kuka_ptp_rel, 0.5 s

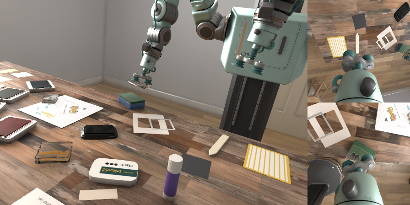R joints 146 16 -9 133 8 12 138, 450 -365 847, 36 -11 -93, 37 -89 25, 0. L joints 123 4 69 80 67 -33 149, 566 -11 993, 9 -15 -99, -35 -93 11, 40. Torso joints 577. Camera 1148 29 1086, -85 -40 -36, -46 88 12

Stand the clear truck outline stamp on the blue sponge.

R: PTP_REL {A1 -0.26, A2 1.11, A3 -1.36, A4 -0.30, A5 -0.12, A6 0.91, A7 -0.29}
L: PTP_REL {A1 0.01, A2 -0.10, A3 -0.01, A4 -0.07, A5 0.02, A6 -0.02, A7 0.02}
